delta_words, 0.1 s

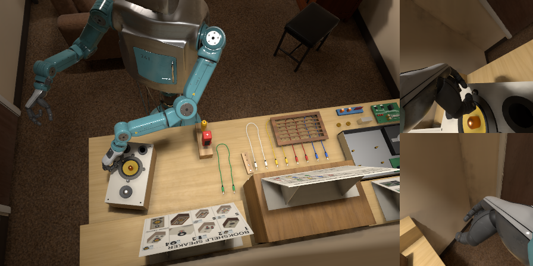R -644 1110 508, 36 64 -68, -88 0 -48, 20, tips 15 22 124, 16 71 125, 6 43 74. L -341 1245 341, 16 97 -20, 78 0 62, 7, tips 18 -31 107, 18 -63 108, 7 -44 74. Base. Camera 2238, 4 92 38, 100 -4 0

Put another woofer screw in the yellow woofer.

R right 0 open 1t500500500i500500500m500500500 L right 39 up 13 near 10 tipaway 0 open 1t500500500i500499500m500500500 B500500500
